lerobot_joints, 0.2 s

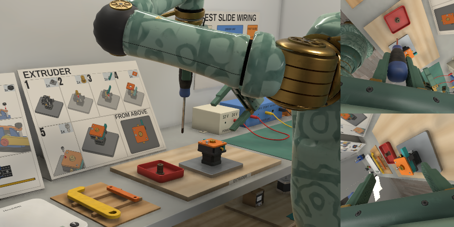R joints 71 57 -66 108 -91 62 41, 502 -143 148, 15 75 -65, -27 -60 -75, 90. L joints 109 31 -74 109 -122 118 85, 460 81 291, 16 -17 -97, 69 -68 23, 29. Torso joints 289. Base. Camera -304 951 450, 66 -71 -22, -73 -69 4
{"right_j1.pos": 71.3, "right_j2.pos": 57.3, "right_j3.pos": -66.1, "right_j4.pos": 108.0, "right_j5.pos": -91.2, "right_j6.pos": 62.1, "right_j7.pos": 41.1, "right_grip.pos": 82, "left_j1.pos": 109.1, "left_j2.pos": 31.5, "left_j3.pos": -74.1, "left_j4.pos": 108.8, "left_j5.pos": -122.2, "left_j6.pos": 117.8, "left_j7.pos": 85.0, "left_grip.pos": 26, "t1.pos": 289.0, "forward.pos": 0.0, "left.pos": 0.0, "turn_left.pos": 0.0}

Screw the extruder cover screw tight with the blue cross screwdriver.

{"right_j1.pos": 71.3, "right_j2.pos": 57.3, "right_j3.pos": -66.0, "right_j4.pos": 108.0, "right_j5.pos": -91.1, "right_j6.pos": 62.1, "right_j7.pos": 41.1, "right_grip.pos": 82, "left_j1.pos": 110.4, "left_j2.pos": 27.8, "left_j3.pos": -76.0, "left_j4.pos": 104.7, "left_j5.pos": -120.1, "left_j6.pos": 117.1, "left_j7.pos": 75.8, "left_grip.pos": 0, "t1.pos": 289.0, "forward.pos": 0.0, "left.pos": 0.0, "turn_left.pos": 0.0}
